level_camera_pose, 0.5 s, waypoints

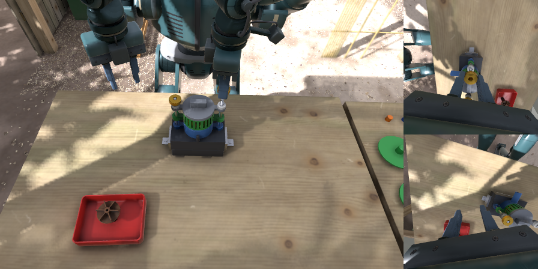R -168 421 453, 0 100 -1, 90 0 44, 42. L 59 416 428, 0 100 1, -16 1 -99, 28. Base. Camera 640, 2 81 58, 100 -2 0
R458605363500600499590500544042 L515604357500600501484501401028 B500500500

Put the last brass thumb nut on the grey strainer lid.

L515613357500600501484501401018
